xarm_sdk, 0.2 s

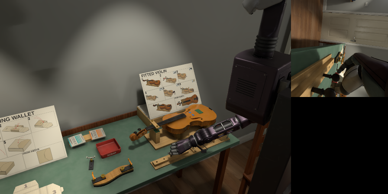R 362 79 48, 77 23 -59, -19 97 14, 16, tips 12 19 105, 13 59 106, 6 37 62, -8 33 56, -18 33 50. Base. Camera -254 787 903, 66 -57 -49, -65 -76 -1
arm.set_servo_cartesian([362.1, 78.8, 47.7, 167.1, 52.8, -179.5])
arm.set_gripper_position(165)
arm.move_thumb(12.0, 19.4, 104.6)
arm.move_index(12.7, 58.7, 105.7)
arm.move_middle(5.5, 36.7, 62.3)
arm.move_ring(-8.2, 33.4, 55.5)
arm.move_little(-17.6, 33.0, 50.2)
base.move(0.0, 0.0, 0.0)

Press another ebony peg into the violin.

arm.set_servo_cartesian([362.2, 78.3, 47.8, 167.1, 52.8, -179.5])
arm.set_gripper_position(80)
arm.move_thumb(13.0, 25.5, 104.6)
arm.move_index(12.7, 52.7, 105.7)
arm.move_middle(4.7, 36.7, 62.0)
arm.move_ring(-8.3, 33.6, 54.9)
arm.move_little(-17.4, 33.0, 50.4)
base.move(0.0, -0.2, 0.0)
